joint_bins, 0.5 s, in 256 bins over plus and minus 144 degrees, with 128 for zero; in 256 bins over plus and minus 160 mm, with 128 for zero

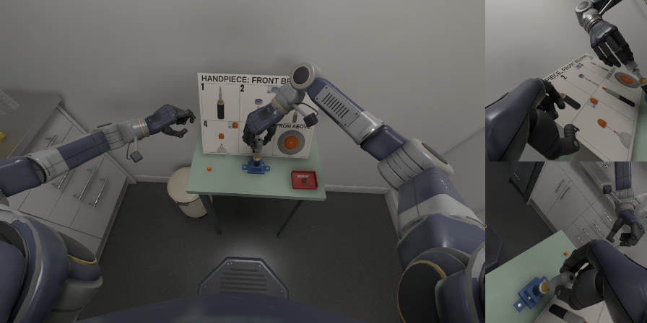R joints 22 65 -71 66 95 -84 -73, 497 -31 163, 0 0 -100, -34 94 0, 19, tips 15 30 124, 20 64 125, 4 64 125, -12 60 122, -27 61 109. L joints 62 71 -116 66 9 50 56, 560 202 162, 37 -60 -70, -37 60 -71, 16, tips 17 -25 107, 17 -69 108, 6 -44 74, -10 -40 66, -21 -39 60. Torso joints 696. Base. Head 3 58. Camera 103 4 692, 52 2 -85, 5 -100 0

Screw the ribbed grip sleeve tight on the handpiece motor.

128 126 127 126 127 130 126 11 128 128 128 128 128 128 128 128 128 128 128 128 128 128 128 128 128 128 128 128 128 128 43 128 128 128 128 128 128 128 128 128 128 128 128 128 128 128 128 128 128 128 128 128
